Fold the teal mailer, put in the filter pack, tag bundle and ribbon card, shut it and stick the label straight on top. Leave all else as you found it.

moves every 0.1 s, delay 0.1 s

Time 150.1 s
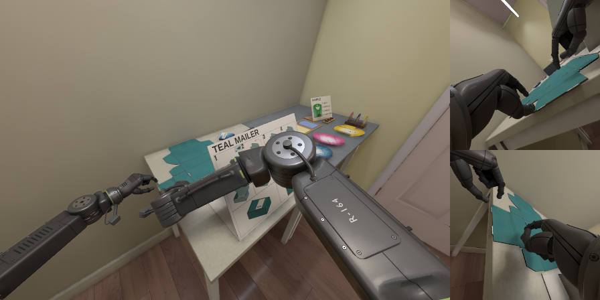C533 R460615345497596527490472596000t528566580i524593602m505534553r492532549l481531546e533549317 L427613359548564561461577450008t513476604i513447604m505464562r492466555l482467550e383596250

L501506496510500492500m500500501e526537495
L504510500e524529500
L507514503503500497500e522522505
L509516505e521519508
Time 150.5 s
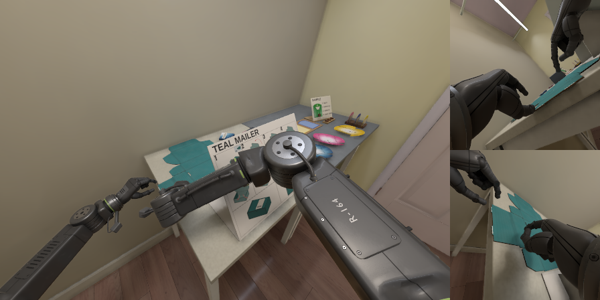C533 R460615345497596527490472596000t528566580i524593602m505534553r492532549l481531546e533549317 L427615358553551567468586460013t512478604i513443605m505463563r492466556l482467550e391609247

L507513504
hold
L502501500
hold
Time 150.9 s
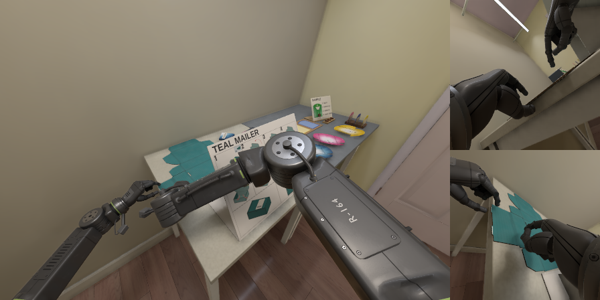C533 R460615345497596527490472596000t528566580i524593602m505534553r492532549l481531546e533549317 L429619359554550568469587461013t512479604i513443605m505464562r492466556l482467550e397614249

hold
L506499504
L511498507e511507509
L511495507
L507490504
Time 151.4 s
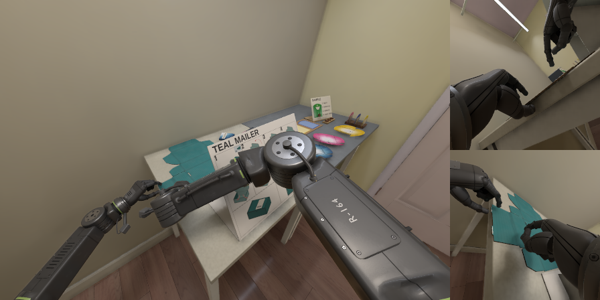C533 R460615345497596528490472596000t528566580i524593602m505534553r492532549l481531546e533549317 L430619361554550567469587461013t512479604i513443605m505464562r492466556l482467550e398614250

L504487502t501500500
L505487503
L508489505t502496499
L511492507t502493499
